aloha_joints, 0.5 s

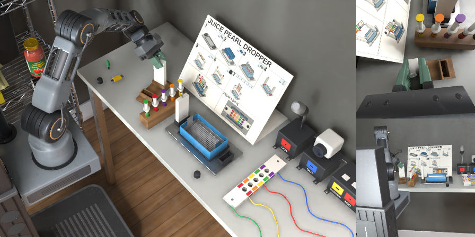R joints -26 37 92 130 -68 123, 556 98 132, 24 -67 -70, -94 -35 1, 16. Torso joints 517. Base. Camera -122 -1059 1471, 34 52 -78, 84 -55 0
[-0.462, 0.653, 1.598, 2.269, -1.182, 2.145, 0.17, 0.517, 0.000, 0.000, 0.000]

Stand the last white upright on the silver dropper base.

[-0.457, 0.581, 1.599, 2.274, -1.201, 2.062, 0.00, 0.517, 0.000, 0.000, 0.000]
